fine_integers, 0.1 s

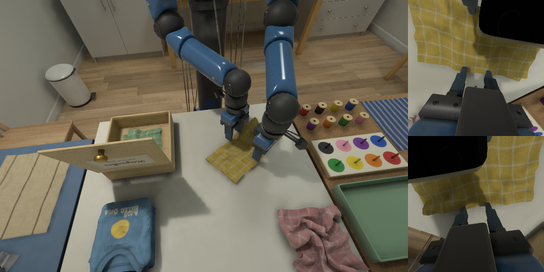R 419 16 40, 4 3 -100, 63 -78 0, 43. L 514 91 39, -3 -2 -100, -63 78 0, 42. Base. Camera 824 -124 609, -58 4 -81, 12 99 -4
41872,1594,3964,-29483,-10384,-799,4280,51395,9116,3881,10300,-29258,166,4226,0,0,0

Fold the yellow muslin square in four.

41942,1636,3647,-29536,-10135,-813,4280,51336,9012,3533,10002,-29263,372,4226,2,-22,-2
